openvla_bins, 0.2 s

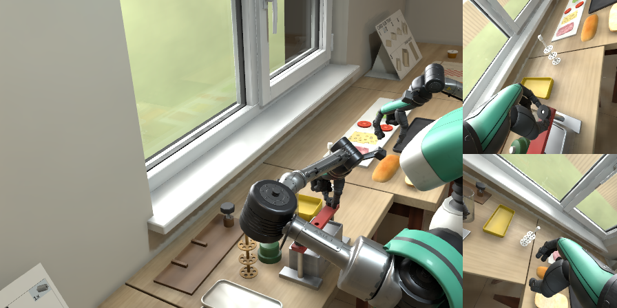R 463 -49 1485, 6 89 44, -69 -28 67, 44, tips 15 18 124, 23 76 125, 6 77 125, -10 40 66, -22 39 60. L 270 128 1391, 5 90 44, 27 41 -87, 15, tips 17 -28 124, 14 -71 124, 7 -45 62, -10 -43 55, -22 -42 51. Base. Camera 897, -6 -89 -46

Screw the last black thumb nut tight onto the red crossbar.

128 128 128 128 128 128 115 128 128 128 128 128 128 128 128 128 128 128 128 128 128 128 125 115 122 128 126 127 39 128 130 128 128 126 128 128 128 128 128 128 128 128 128 128 128 128 128
